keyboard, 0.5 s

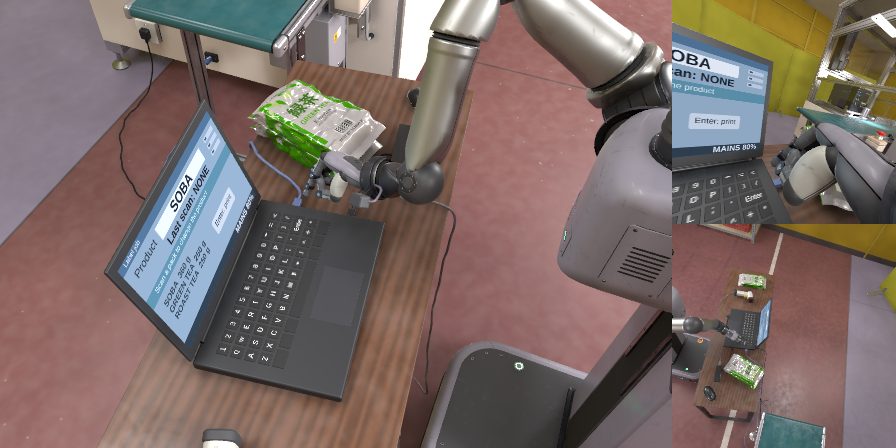R -45 753 656, -64 76 -7, -44 -30 85, 0, tips 18 37 67, 14 41 105, 5 37 63, -8 33 55. Camera 858, 0 79 62, 100 0 0

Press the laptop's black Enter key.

> a11 f21 s2 i3 e1 l1
